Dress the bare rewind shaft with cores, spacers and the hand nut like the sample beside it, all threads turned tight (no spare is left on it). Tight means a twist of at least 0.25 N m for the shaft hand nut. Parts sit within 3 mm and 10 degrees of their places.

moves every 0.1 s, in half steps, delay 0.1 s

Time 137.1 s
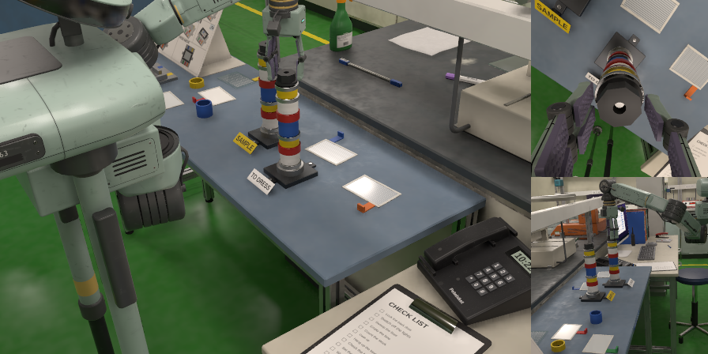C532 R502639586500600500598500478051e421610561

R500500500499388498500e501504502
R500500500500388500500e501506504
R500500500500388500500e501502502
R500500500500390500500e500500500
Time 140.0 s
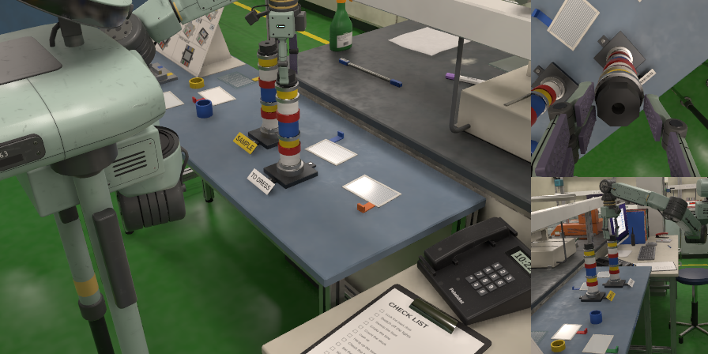C532 R502639586500600500481500402043e421608560

hold
hold
R500500500500508500500
R500500500500546500500
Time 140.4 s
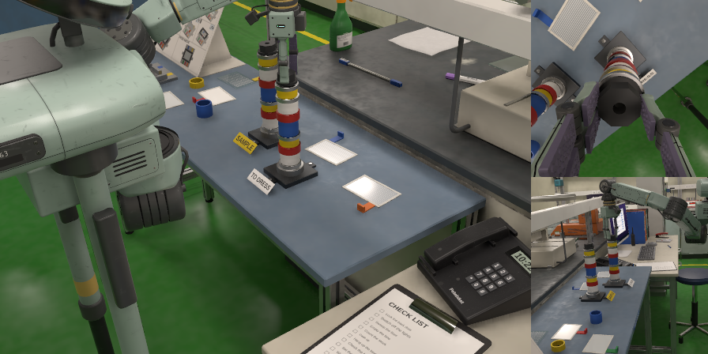C532 R502639586500600500479500402040e421608560

R500500500500588500500
R499500498500610500500
R499500498500612500500
R499500498500612500500e505512507
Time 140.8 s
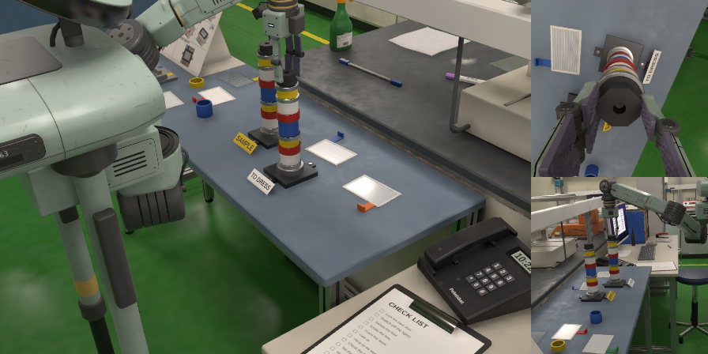C532 R502639586500600500426500433040e422612562

R499500498500612500500
R499500498501614502500e503500501
R499500498501614502500e502498499
R499500498500612500500e499494498
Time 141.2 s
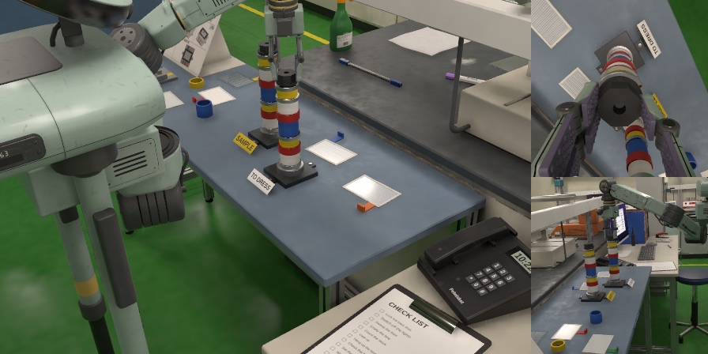C532 R502639586500600501402500521040e422614563

R499500498498610501500e500498500
R499500498498614501500e503504503
R499500498501614502500e502500499
R499500498500612500500e500500500
